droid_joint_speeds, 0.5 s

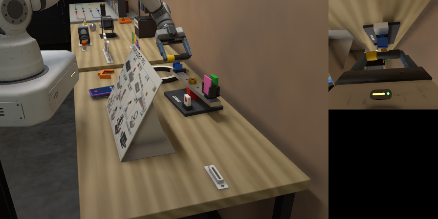R joints -60 73 54 -38 90 142, 482 452 856, 29 -73 -62, 93 37 0, 92. Torso joints 543. Base. Camera 461 -764 1220, -3 90 -44, 100 2 -2

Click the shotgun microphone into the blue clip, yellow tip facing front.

[0.00, 0.07, -0.04, -0.01, -0.03, 0.04, 0.26, 0.000, 0.000, 0.000, 0.000]
